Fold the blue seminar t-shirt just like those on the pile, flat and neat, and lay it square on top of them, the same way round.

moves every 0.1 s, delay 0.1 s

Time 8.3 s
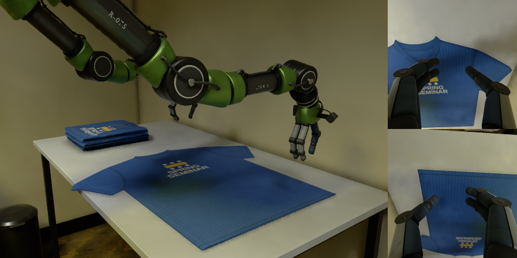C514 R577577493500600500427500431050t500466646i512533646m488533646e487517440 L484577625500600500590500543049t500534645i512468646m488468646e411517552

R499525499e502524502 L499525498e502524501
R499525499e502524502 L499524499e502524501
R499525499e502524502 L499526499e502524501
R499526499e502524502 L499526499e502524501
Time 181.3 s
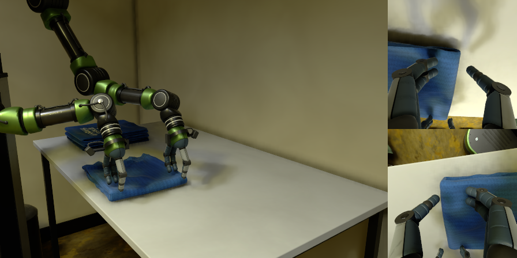C514 R436603503500600500445500584049t500466645i512533646m488533647e341549504 L482603527500600501555501417054t500536645i512465647m488465647e399533586

R500510499 L500510500
R501506498 L500506499
R502503496 L500502498
R503501494 L501501498
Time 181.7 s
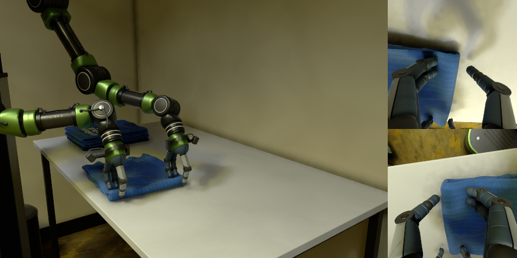C514 R436607502500600500445500584049t500466645i512533646m488533647e341549504 L482607527500600500555501416055t500536645i512465647m488465647e401532585

R505501493 L501500498i500501500
R506500491 L501500498
R507500489 L501499497
R507499489 L501500497
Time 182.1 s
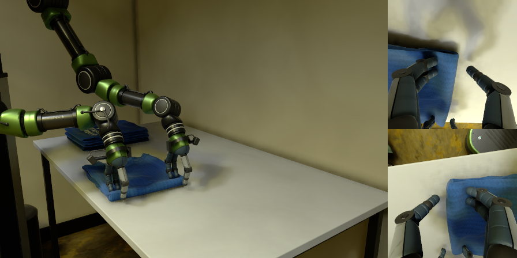C514 R438608500500600500445500584050t500466645i512533646m488533647e342549504 L483608526500600500555500417055t500536645i512465647m488465647e402531584

R505499492
R502499496
hold
Ri500499501
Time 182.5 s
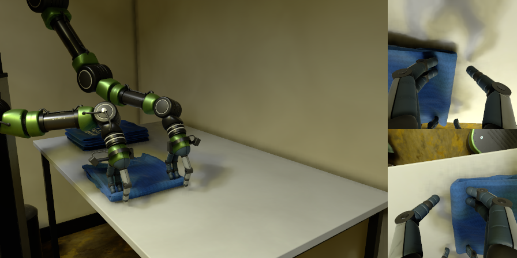C514 R440608497500600501445500584050t500466645i512534646m488533647e344549504 L484608525500600500555500416054t500536645i512465647m488465647e402530583

hold
hold
hold
hold
hold
Ri500498499
hold
hold
hold
hold
Ri500501500
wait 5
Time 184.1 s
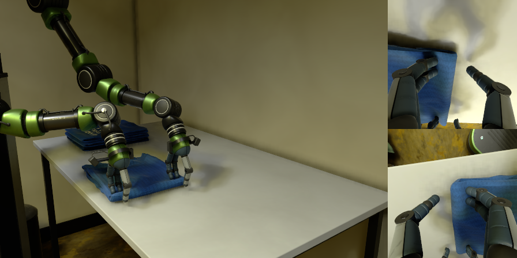C514 R440608497500600500445500584049t500466645i512533646m488533647e344549504 L484608525500600500555500416054t500536645i512465647m488465647e402530583

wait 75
R500502500501500501500 L500501499501500501500
R501504499502500502500 L500504499502500501500
R501505498503500502500 L501505498502500502500
R501505498503500502500 L500505498502500502500
R501504498503500502500 L501503498502500501500
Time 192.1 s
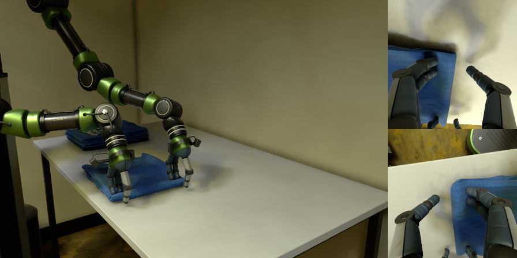C514 R440609496499600502445497584049t500466645i512533646m488533647e345549504 L484609525499600502555503417054t500536645i512465647m488465647e404528582

R501503499 L500503499502500501500m500501500
R500502499501500501500
L500502500
hold
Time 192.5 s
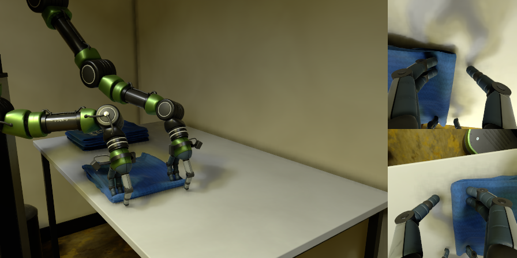C514 R441610496496600506445493583050t500466645i512534646m488534647e347549504 L484610524497600505555506417055t500536645i512464647m488464647e407525580

Ri500499501m500499500 Lm500502500
Ri500498501 Li500502500
hold
Ri500498500
Li500503500m500503500
Rm500498500
Ri500498500
hold
Li500503500
Ri500497499 Lm500503499
hold
Rm500498500 Li500503500
Rm500498500 Li500503500
Lm500502500
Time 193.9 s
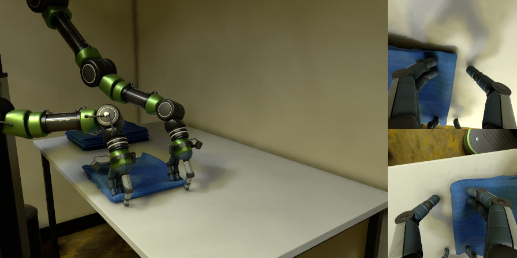C514 R441610496496600506445493583049t500466645i512533646m488533647e347549504 L484610524497600505555506417054t500536645i512465646m488466647e408525579

Rm500498500
Li500503500
Lm500501501
Ri500499500
hold
hold
hold
Ri500499501 Lm500501500
hold
hold
R499502500m500499500
hold
Ri500499500
Lm500501500
Lm500500499
Lm500499500
hold
R499501500
hold
hold
Ri500500499
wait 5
Ri500499501
Lm500500501
Li500503501
hold
hold
hold
Li500503500
Li500503499
Lm500500499
hold
hold
Ri500499500
hold
R499501500500500500500t500505500i500494500m500495500 L499501501500500500500t500495500i500506500m500505500
R498502501i500495500 L498501502501500501500i500505500
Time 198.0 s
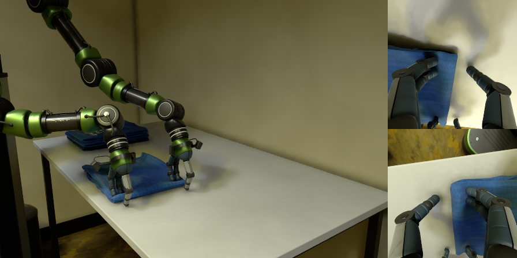C514 R441610496496600506445493583050t500466645i512533647m488533647e347549504 L484610524497600505555506417054t500536645i512465646m488465646e408525579

R498502502501500501500t500505500i500495500m500495500 L498501502502500501500t500495500i500505500
R498502502502500502500t500505500i500495500m500495500 L498501502502500502500t500495500i500505500m500504500
R498502502503500502500t500505500i500495500m500495500 L498502503503500502500t500495500i500505500m500504500
R498502502503500502500t500505500i500495500m500495500 L497502503503500502500t500495500i500505500m500504500
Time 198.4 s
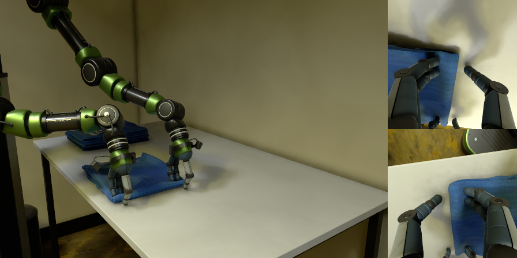C514 R440610496495600508445491583040t500472645i512529647m488529647e347549504 L484610524495600508555509417045t500530645i512468647m488469646e409523578

R498502502t500505500i500495500m500495500 L497501503t500495500i500505500m500504500
R498501502501500501500t500505500i500495500m500495500 L497501503502500501500t500495500i500505500m500504500
R497501502501500501500t500505500i500495500m500495500 L497501503t500495500i500505500m500504500
R497501502t500505500i500495500m500495500 L497501503501500501500t500495500i500505500m500504500
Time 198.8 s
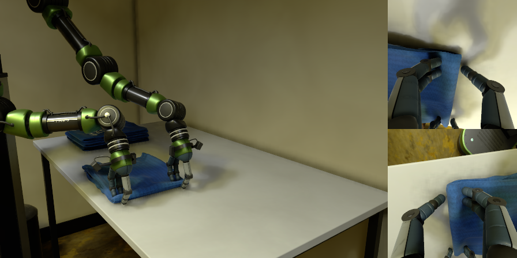C514 R440611497493599511445487583030t500478645i512525647m488525647e348549504 L483611525493599511555513417035t500524645i512472647m488473646e410522577

R498501502t500505500i500495500m500495500 L497501503t500495500i500505500m500504500
R498501502500500500500t500505500i500495500m500495500 L498500503500500501500t500495500i500505500m500504500
R497501503t500505500i500494500m500495500 L497500503t500495500i500505500m500504500
R497501503501500500500t500505500i500494500m500494500 L497500503t500495500i500505500m500504500
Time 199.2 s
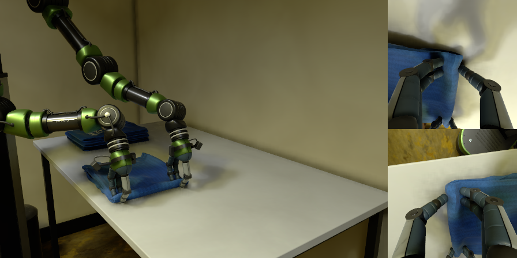C514 R440610498492599512445486583020t500484646i512522647m488522647e348549504 L483610526492599512554515417025t500519646i512476647m488477646e410522578

Rt500505500i500494500m500494500 L497501504501500500500t500495500i500505500m500504500
R498501502t500506500i500493500m500494500 L497501504t500494500i500505500m500504501
R497501502t500506499i500493499m500493499 L497501504t500494499i500506499m500504500
R497502503t500501499i500492499m500493499 L497501504t500498499i500506500m500505500
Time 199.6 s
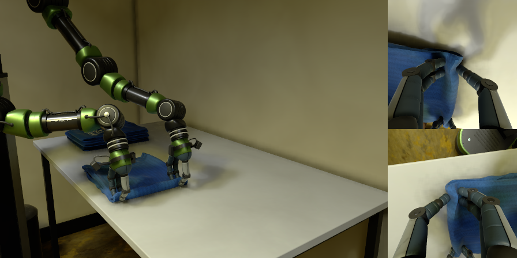C514 R439610498492599513445484582013t500488646i512518648m488518647e348549504 L482610527492599513554515418019t500515646i512479647m488479647e409523578

R497502503i500492499m500493499 L497501504i500506499m500506499
Ri500497499m500493499 Li500506499m500506499
Rm500493499 Li500506499m500506499
Rm500493499 Li500506500m500506500
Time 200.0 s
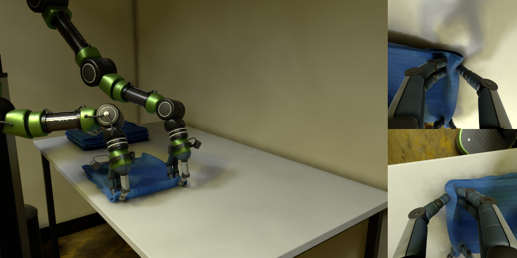C514 R439610499492599513445485582010t500487646i512515648m488514647e347549504 L482610527492599513554515418016t500516646i512483647m488483647e408524579

Rt500504498i500495498m500495498 Lt500498499i500506500
Rt500515493i500486495m500487494 Li500507499m500506499
Rt500524487i500479491m500480490 Li500503499m500508499
Rt500526485i500477489m500478489 Lt500498499
Lm500505499
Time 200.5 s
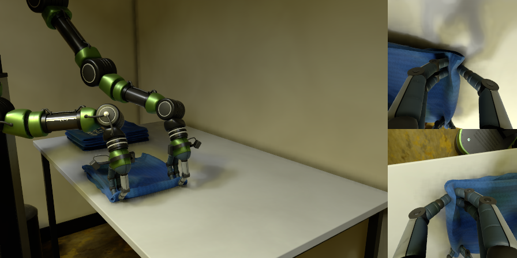C514 R439610499492599513445485582004t500490644i512511646m488511646e347549504 L482610527492599513554516418014t500517646i512485648m488486648e408524579

Rt500524486i500479490 Lt500489496i500510497m500509496
Lt500478490i500518493m500516492
Lt500471484i500524489m500523488
Lt500476486
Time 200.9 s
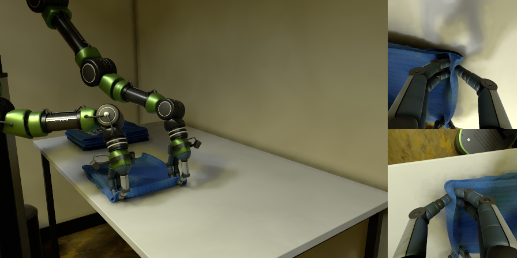C514 R439610499492599513445484582003t500491644i512511646m488511646e347549504 L482610528492599513554516418004t500511644i512489646m488491646e408524579

hold
Lt500478488
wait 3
R499500500 L499501501
R498495500498500500500 L499496502498500500500
R498489500497500500500 L499490502497500500500
R497483501496500499500 L499483503496500499500
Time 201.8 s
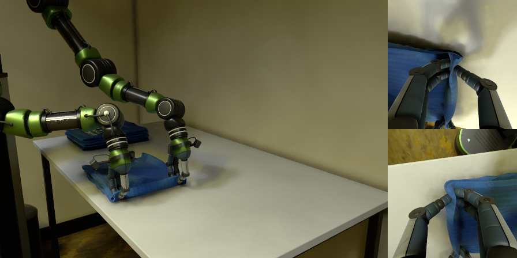C514 R439609499492599512445485583003t500491644i512511646m488511646e347549504 L482609528492599513554515417003t500510643i512489646m488491646e408525579

R497479502496500499500 L498479503496500498500
R497476502496500498500 L498476503495500498500
R497475503495500497500 L497474503495500498500
R497473503495500497500 L498472504495500497500
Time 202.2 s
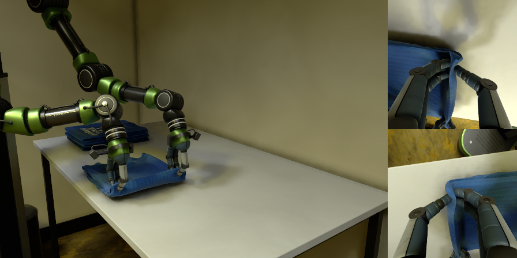C514 R438602499494599508445490583003t500491644i512511646m488511646e346549504 L482602528493600507555510417003t500510643i512490646m488491646e403530583

R497471503495500496500 L498470504495500496500
R497468503495500495500 L498468504495500495500
R496466504495500494500 L497466504495500494500
R495464504495500494500 L496464504496500493500
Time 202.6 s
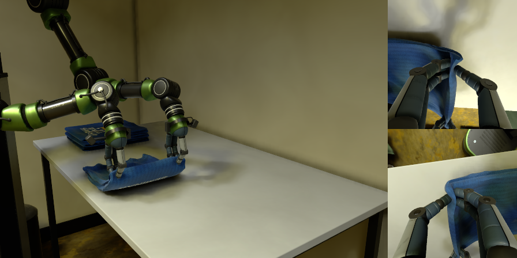C514 R437592500499600501445498583003t500491644i512510646m488511646e344549504 L481591529499600501555502416003t500510643i512490646m488491646e398534587

R496464504496500493500 L496464505497500493500
R497475502 L497475504498499495500
R498488501 L499487502
hold
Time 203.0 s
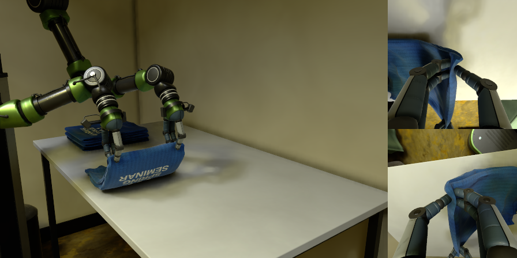C514 R436581501506600497445506583003t500491644i512510646m488511646e341549504 L480580530506600497555494417003t500510643i512490646m488492645e394537590

L500499500
hold
hold
hold
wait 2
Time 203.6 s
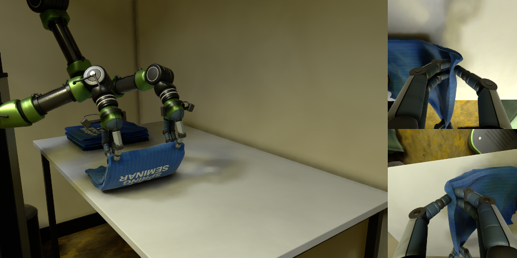C514 R436581501506600497445506583003t500491644i512510646m488511646e341549504 L481580530506600497555494417003t500510643i512490646m488492645e393537590

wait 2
R499487501499500498500 L499488501499500499500
R498476501499500497500 L499476501499500497500
R498468501498500496500 L499468501498500496500
R498467500498500496500 L498467501499500496500
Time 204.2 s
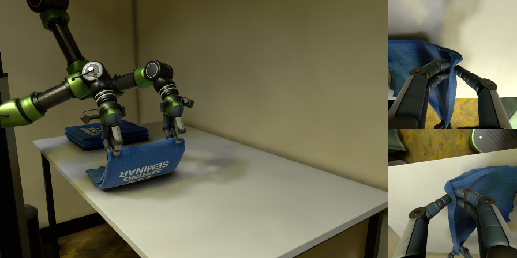C514 R436576501508600496445508583003t500491644i512510646m488511646e341549504 L481575530508600496555492417003t500510643i512490646m488492645e393538590

R499467500499500496500 L499467500499500496500
R499468500499500497500 L499468500499500497500
R499469501499500497500 L499469500499500497500
R499470501499500497500 L499470501499500497500
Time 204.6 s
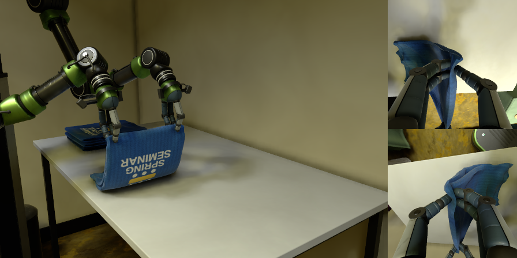C514 R436564501513599495446511583003t500491644i512510646m488511646e343549504 L481564530513599495555489417002t500510643i512490646m488492645e393538590

R499471501499500496500 L498470501499500496500
R498471500499500496500 L499471501499500496500
R499472500499500496500 L499472500499500497500
R499472499499500497500 L500473499499500497500
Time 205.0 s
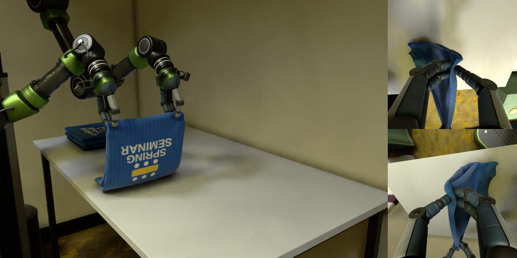C514 R436554501517598494446515583002t500491644i512510646m488511646e346549505 L481554530517598494554485417002t500510643i512490646m488492645e394537589

R500473499499500497500 L500473498500500497500
R500474498499500497500 L500473498500500497500
R501475498500500497500 L500474498500500497500
R500475497500500497500 L500475498500500497500
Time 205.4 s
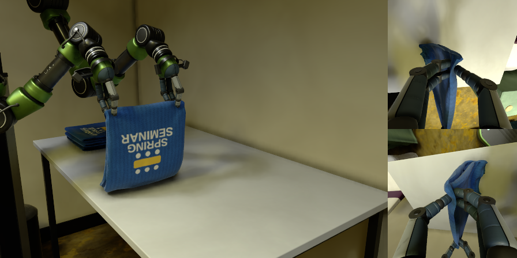C514 R437545501521598493447518583002t500491644i512510646m488511646e350549506 L481544530520598493554483417002t500510643i512490646m488492645e396536588

R501475497500501497500 L501476497500500496500
R501477497499500497500 L501477497
R500485498 L501485498499500498500
R499492499500500499500 L500492500
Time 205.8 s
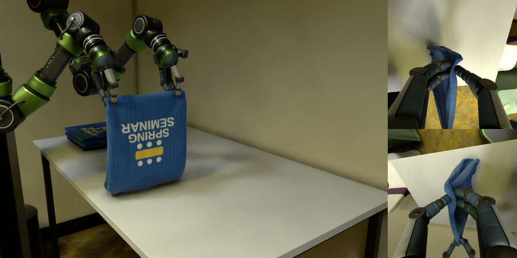C514 R438536499524597492447520583002t500491644i512510646m488511646e356548507 L482536528524597493553481417002t500510643i512490646m488492645e398534586

hold
R499499501
hold
hold
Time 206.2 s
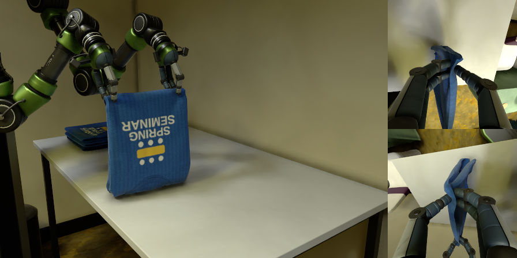C514 R438535499525597493448520583002t500491644i512510646m488511646e357548507 L482535528524597492553480417002t500510643i512490646m488492645e398533585

hold
R499498501 L499498500
R499494501e500495500 L499494500e501494499
R499487500e500488500 L499487500e501487500
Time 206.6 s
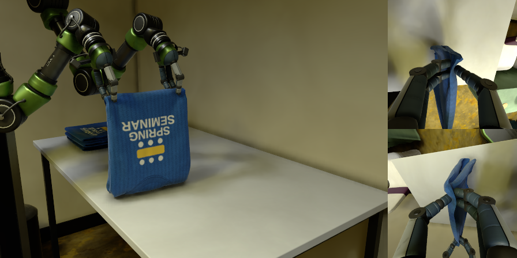C514 R438535499525597493448520583002t500491644i512510646m488511646e357548507 L482535528524597492553480417002t500510643i512490646m488492645e398533585

R498478500e501480500 L499479501e501479500
R498471500e504475501 L499472501e502475499
R498469501e505474501 L498468501e503473499
R499471501e504474501 L499470501e502473499
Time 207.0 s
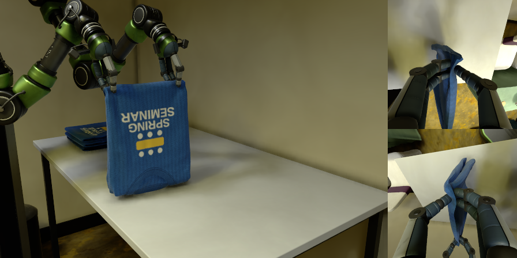C514 R438527499525597493448520583002t500491644i512510646m488511646e357542507 L482527528524597492553480417002t500510643i512490646m488492645e399527585

R499473501e502474500 L499472501e501474499
R499474501e501474500 L499474501e501474500
R499474501e501474500 L499474501e501474500
R498474501e500475500 L499474501e501474500
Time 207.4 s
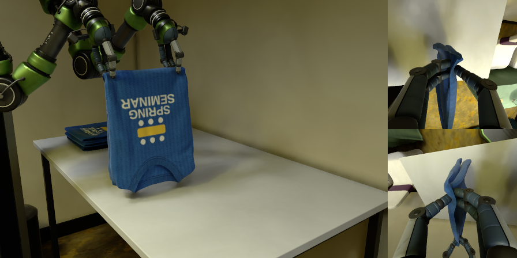C514 R438518499525597493448520583002t500491644i512510646m488511646e358533507 L482518528524597492553480417002t500510643i512490646m488492645e399518585

R498475500e500475500 L499475501e500475500
R498475500e500475500 L499475501e500475500
R499477500e498475499 L498477501e499475500
R499482501e495477499 L498482500e498478501
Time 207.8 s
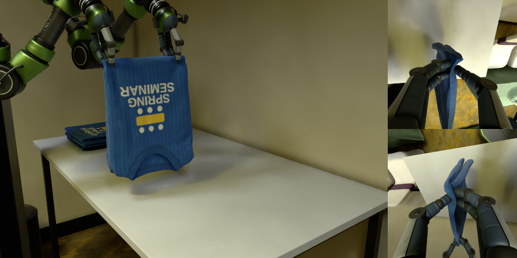C514 R438509499525597493448520583002t500491644i512510646m488511646e358524507 L482509528524597492553480417002t500510643i512490646m488492645e399509585

R499489501e495485499 L499489500
Re498494500
L499498501
hold
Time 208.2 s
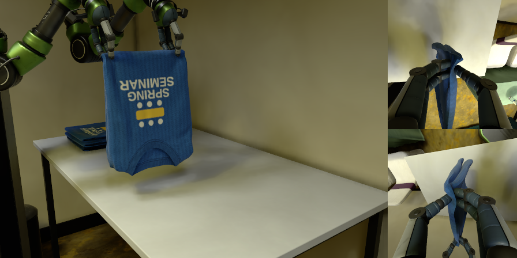C514 R438506499525597493448520583002t500491644i512510646m488511646e356518507 L482505528524597492553480417002t500510643i512490646m488492645e398503585

hold
hold
hold
hold
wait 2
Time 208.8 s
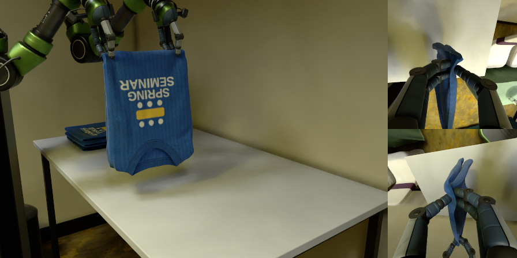C514 R438506499525597493448520583002t500491644i512510646m488511646e357518507 L482505528524597492553480417002t500510643i512490646m488492645e398503585

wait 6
B500500501
B500499506
B499499512
B499498519
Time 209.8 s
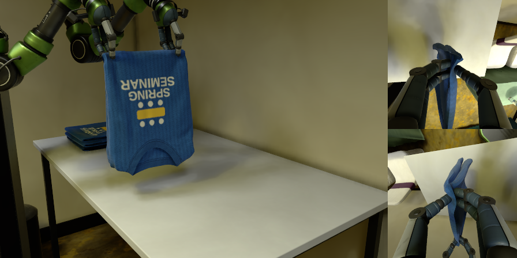C514 R438506500525597493447520582002t500491644i512510646m488511646e357518507 L482505530525597493554480418002t500510643i512490646m488492645e398503586

R498499501 B499497526
B498496533
B498495539
B498494544
